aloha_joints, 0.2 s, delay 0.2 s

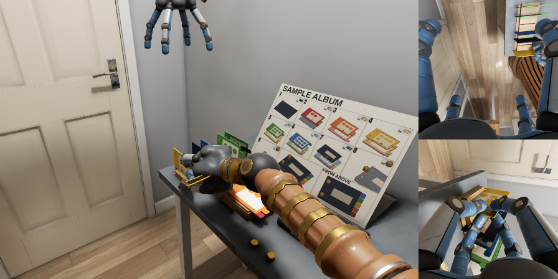R joints 28 35 -100 94 68 -27 7, 469 323 82, 1 91 -42, 71 29 64, 18, tips 0 -18 179, 19 0 179, 0 19 179, -19 0 179. L joints 81 87 -81 101 89 -99 150, 589 582 392, -1 0 -100, 64 -77 0, 195, tips 0 110 179, 110 0 179, 0 -110 179, -110 0 179. Torso joints 452. Base. Camera 122 -224 496, 53 72 -45, 80 -60 0
[1.421, 1.521, -1.419, 1.768, 1.551, -1.731, 2.611, 1.00, 0.000, 0.110, 0.179, 0.110, 0.000, 0.179, 0.000, -0.110, 0.179, -0.110, 0.000, 0.179, 0.484, 0.609, -1.754, 1.636, 1.183, -0.469, 0.128, 0.09, 0.000, -0.018, 0.179, 0.019, 0.000, 0.179, 0.000, 0.019, 0.179, -0.019, 0.000, 0.179, 0.452, 0.000, 0.000, 0.000]

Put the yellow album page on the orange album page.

[1.421, 1.521, -1.419, 1.769, 1.551, -1.731, 2.611, 1.00, 0.000, 0.110, 0.179, 0.110, 0.000, 0.179, 0.000, -0.110, 0.179, -0.110, 0.000, 0.179, 0.484, 0.609, -1.754, 1.637, 1.182, -0.469, 0.128, 0.02, 0.000, -0.010, 0.179, 0.013, 0.000, 0.179, 0.000, 0.012, 0.179, -0.011, 0.000, 0.179, 0.452, 0.000, 0.000, 0.000]
